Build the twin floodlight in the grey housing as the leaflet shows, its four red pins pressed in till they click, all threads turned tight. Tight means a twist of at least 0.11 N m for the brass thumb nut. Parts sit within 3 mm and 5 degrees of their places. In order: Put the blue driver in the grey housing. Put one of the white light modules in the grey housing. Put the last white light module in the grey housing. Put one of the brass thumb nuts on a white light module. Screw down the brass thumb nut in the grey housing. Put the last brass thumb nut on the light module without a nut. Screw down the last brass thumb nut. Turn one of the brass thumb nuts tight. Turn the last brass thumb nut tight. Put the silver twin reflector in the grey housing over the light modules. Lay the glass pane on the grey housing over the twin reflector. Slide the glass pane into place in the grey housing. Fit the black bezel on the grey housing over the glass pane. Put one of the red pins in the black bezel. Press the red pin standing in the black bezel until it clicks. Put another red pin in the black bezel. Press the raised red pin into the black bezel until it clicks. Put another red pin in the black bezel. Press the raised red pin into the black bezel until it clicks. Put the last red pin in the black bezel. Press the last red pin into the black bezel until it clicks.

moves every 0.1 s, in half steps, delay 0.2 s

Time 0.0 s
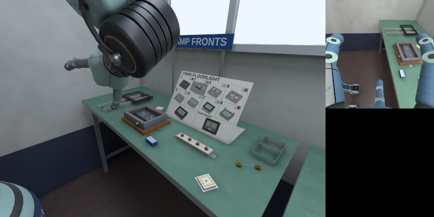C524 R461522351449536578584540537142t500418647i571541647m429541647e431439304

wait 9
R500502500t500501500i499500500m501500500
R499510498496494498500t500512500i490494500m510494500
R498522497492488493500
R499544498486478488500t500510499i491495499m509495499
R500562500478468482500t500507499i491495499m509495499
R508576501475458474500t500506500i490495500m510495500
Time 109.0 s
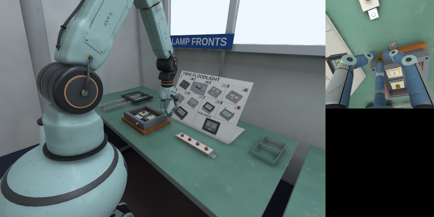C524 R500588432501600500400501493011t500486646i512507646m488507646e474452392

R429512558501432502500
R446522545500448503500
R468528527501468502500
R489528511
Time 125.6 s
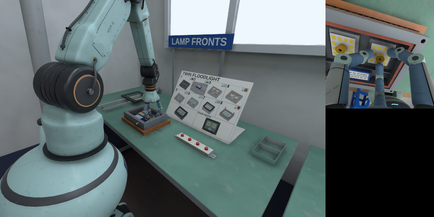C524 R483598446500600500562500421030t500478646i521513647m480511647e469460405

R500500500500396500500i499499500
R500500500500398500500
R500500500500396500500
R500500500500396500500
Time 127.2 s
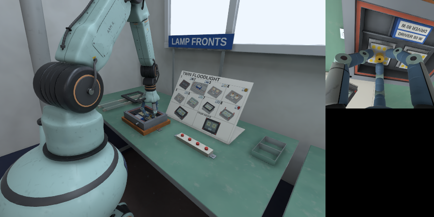C524 R483598446500600500449500586028t500478646i519511647m481511646e469460406

R500500500502398499500
R500500500499396498500
R500500500499398498500
R500500500500398500500
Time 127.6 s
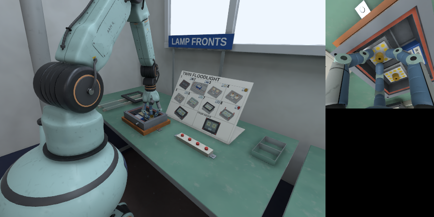C524 R483598446500600500401500517028t500478646i519511647m481511646e469460405

R500500500502396499500
R500500500502396499500
R500500500499396498500
R500500500499422498500
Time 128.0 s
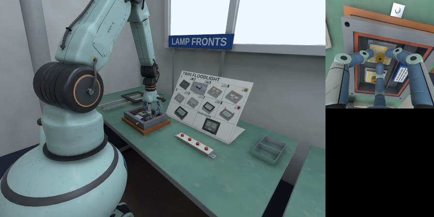C524 R483598446500600500418500443028t500478646i519511647m481511646e469460405

R500500500500462500500
hold
hold
hold
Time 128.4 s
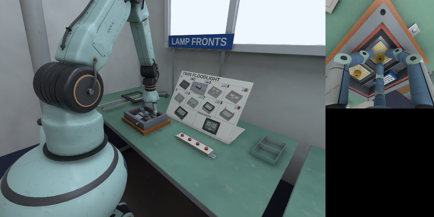C524 R483598446500600500452500412028t500478646i519511647m481511646e469460405

hold
Rt500504500i496498500m504498500
hold
Rt500504500i496497500m504498500
Rt500504500i496497500m504498500
Rt500504500i496497500m504498500
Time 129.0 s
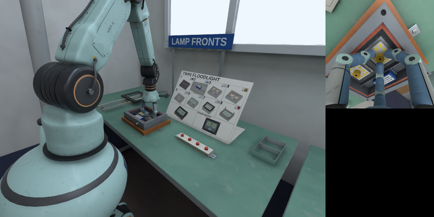C524 R483598446500600500451500413022t500481646i516510647m484509647e469460405

Rt500504501i499500500m504497500
R500500500t500502501m501500500
Rt500505497i491495495m508496495
Rt500510494i484490491m515492491
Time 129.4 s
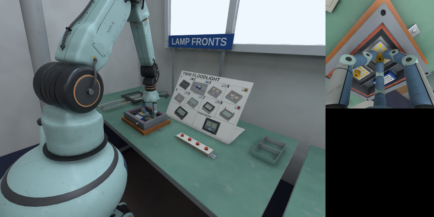C524 R483598446500600500451500413015t500485647i514508647m487508647e469460405

Rt500510494i484490491
Ri485491492
hold
R500498500500506500500i486492492
R500498500500542500500
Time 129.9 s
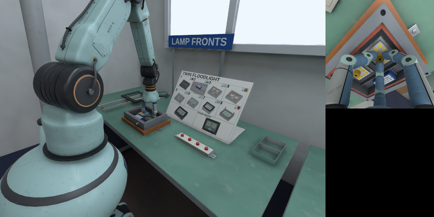C524 R483598446500600500451500413012t500486646i512507647m488507646e469460405

R500500500500582500500
R500500500500600500500t500510495i484492491m514491492
R500498500501602502500t500512494i482491489m516490490
R500498500501604502500t500513493i481490488m518489489
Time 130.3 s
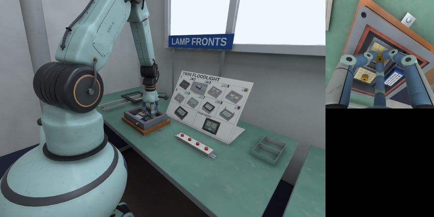C524 R483598446500600500415500447012t500486646i513507647m488507646e469460405

R500500500500604500500t500514492i480489487m519489488
R500500500500604500500
R500498500500602500500m518489488
R500498500500604503500
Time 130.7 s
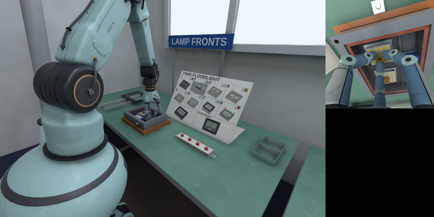C524 R483598446500600500402500521012t500486646i512506646m489507646e469460405

R500498500501604502500
R500498500500604500500
R500498500500602500500
R500498500501604502500
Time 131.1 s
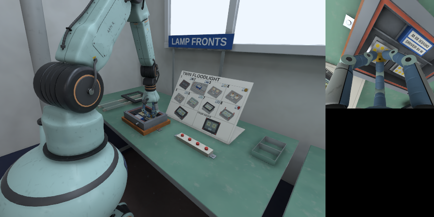C524 R483598446500600500445500584012t500486646i512506646m488507646e469460405

R500498500501604502500
R500498500500602503500
R500498500498602501500
R500498500500602500500i479491487m518488488
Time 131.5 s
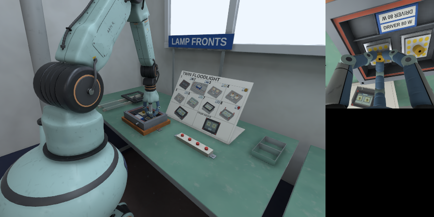C524 R483598446500600500520500598012t500486646i512506646m488507646e469460405

R499498498500604500500
R500498500501604502500
R500498500501604502500
R500498500500604500500
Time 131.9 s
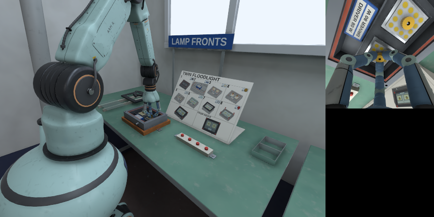C524 R483598446500600500582500557012t500486646i512507646m488506646e469460405

R500498500500604500500
R500498500500604500500i481489488m519490488
R500498500501602502500
R500498500501604502500
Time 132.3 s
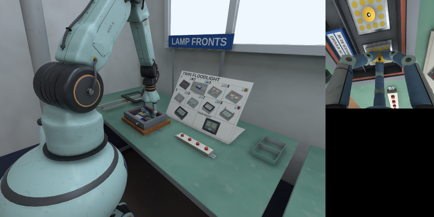C524 R483598446500600500598500482012t500486646i512507646m488506646e469460405

R500498500501604502500
R498498501500604500500
R500498500500604500500
R500498500500602500500
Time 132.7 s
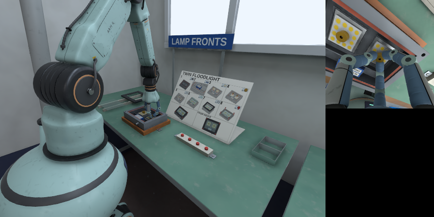C524 R483598446500600500558500418012t500486646i512506646m489507646e469460405

R500498500501596502500
R500498500501562502500
Ri479491487m518488488
hold
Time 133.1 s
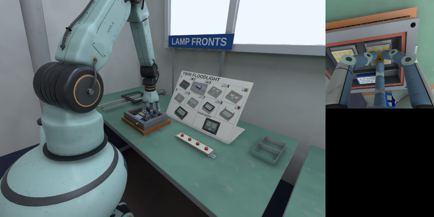C524 R483598446500600500497500400012t500486646i512506646m489507646e469460405

hold
hold
hold
R500496500
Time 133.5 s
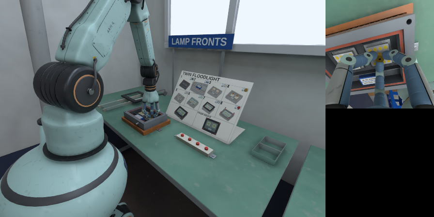C524 R483598446500600500496500400012t500486646i512507646m488507646e469460405

hold
Rt500512494i483491490m515490491
Rt500510495i486493492m512492493
hold
Rt500508496i489495494m510494494
Rt500503499i496498498m504498498
Rt500499500i501500500m499500500
Rt500497500i502501500m497501500
Rt500495500i504502500m496502500
Rt500494500i506504500m494503500
Rt500496500i505503500m496503500
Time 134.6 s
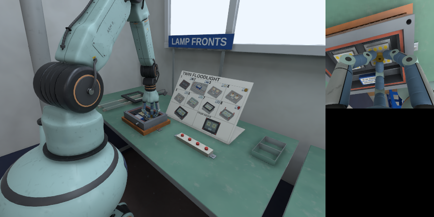C524 R483598446500600500496500400016t500484646i514508647m486508647e469459405

Ri503502500
R500500500500494500500
R500500500500454500500
R500500500499412498500
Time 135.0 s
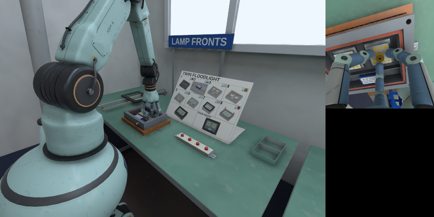C524 R483598446500600500497500400028t500479646i519511647m481511647e469459405

R500500500499394498500
R500500500500390500500
R500500500500390500500
R500500500499390498500
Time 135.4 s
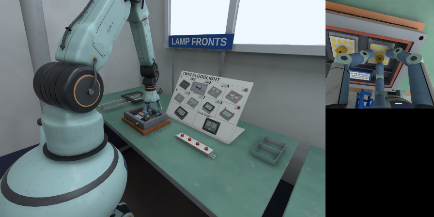C524 R483598446500600500548500412028t500478646i519511647m481511647e469459405

R500500500499388498500
R500500500500388500500
R500498500500390500500
R500498500500390500500
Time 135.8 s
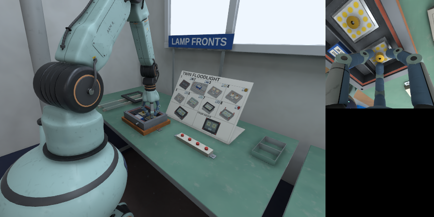C524 R483598446500600500599500487028t500478646i519511647m481511647e469459405

R500500500500388500500
R500502500500390500500
R500500500502390499500
R500500500500390497500
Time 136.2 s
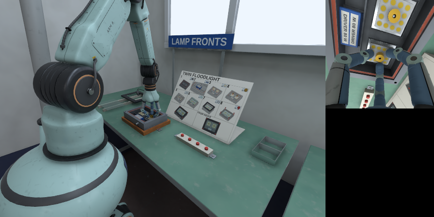C524 R483598446500600500577500564028t500478646i519511647m481511647e469459405

R500500500499390498500
R500500500499388498500
R500500500500390500500
R500500500500390500500
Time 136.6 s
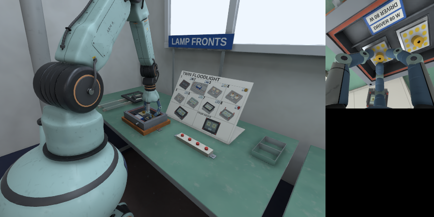C524 R483598446500600500516500599028t500478646i519511647m481511647e469459405

R500500500499390498500
R500500500499390498500
R500500500500390500500
R500500500500390500500
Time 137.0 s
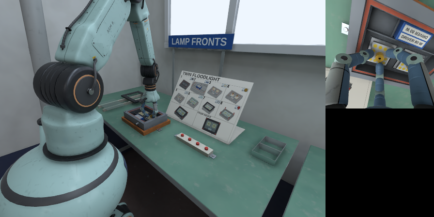C524 R483598446500600500429500571028t500478646i519511647m481511647e469459405

R500500500502390499500
R500500500502390499500
R500500500499390498500
R500500500499390498500
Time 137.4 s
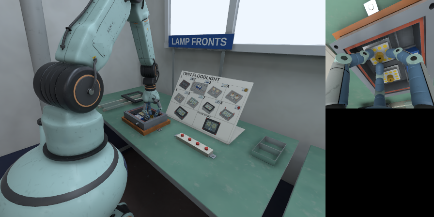C524 R483598446500600500400500496028t500478646i519511647m481511647e469459405

R500500500500388500500
R500500500502398499500
R500500500502434499500
hold
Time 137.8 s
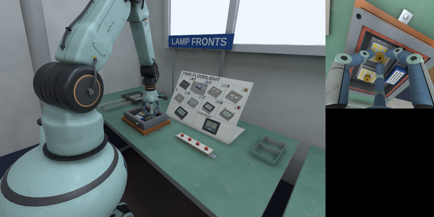C524 R483598446500600500435500424028t500478646i519511647m481511647e469459405

hold
hold
hold
hold
hold
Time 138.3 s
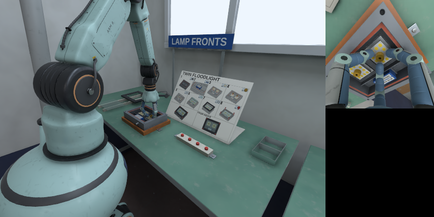C524 R483598446500600500450500413028t500478646i519511647m481511647e469459405

R500502500
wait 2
Rt500504501i496497500m504498500
hold
Rt500505500i496497500m504497500
Rt500506500i495498500m505497500
Rt500506500i495498500m505497500
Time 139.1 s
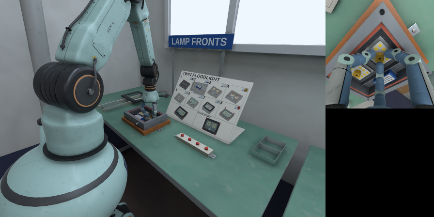C524 R483598446500600500450500413020t500483647i516509647m484509647e469459405

Rt500501500i495498500m505497500
Rt500503499i498498499m502499499
Rt500509495i491494494m509495494
Rt500515492i483490489m516491489
Rt500518490i479488486m520489486
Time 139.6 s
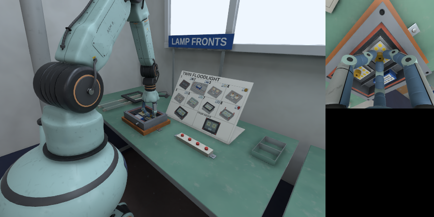C524 R483598446500600500450500413014t500485647i513507647m488507647e469459405

Rm519489488
Rm519489488
R500498500500506500500
R500498500500546500500
R500498500500588500500
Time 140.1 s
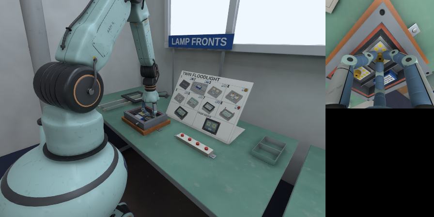C524 R483598446500600500448500414012t500486646i512507646m488507646e469460405

R500498500498606501500
R500498500500610503500
R500498500501610502500
R499498498500610500500
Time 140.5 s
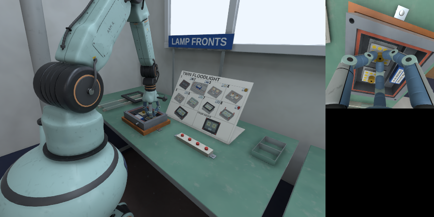C524 R483598446500600500405500470012t500486646i513507646m489507646e469460405

R499500498500610500500
R500500500500612500500
R500498500500610503500
R500498500501612502500
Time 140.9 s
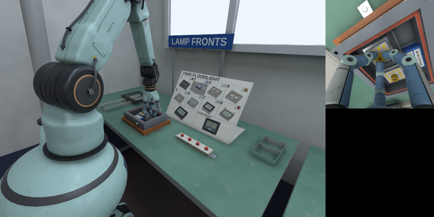C524 R483598446501600500413500550012t500487646i513507646m489507646e469460405

R500500500500612500500
R498500501500610500500
R498498501501610502500
R500498500501610502500
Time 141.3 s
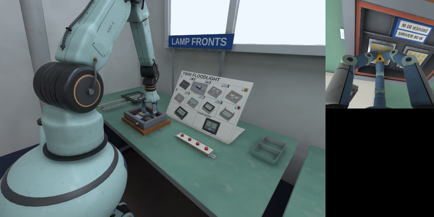C524 R483598446500600500468500595012t500486646i513507646m489507646e469460405

R500500500501610502500
R498500501501612502500i480489487m518487488
R498498501501612502500
R500500500500610500500
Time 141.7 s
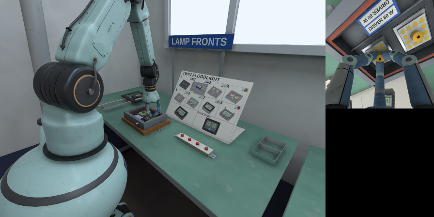C524 R483598446500600500558500582012t500487646i512507646m488507646e469460405

R500500500500610500500
R500500500501610502500
R501500502501610502500
R501500502501610502500
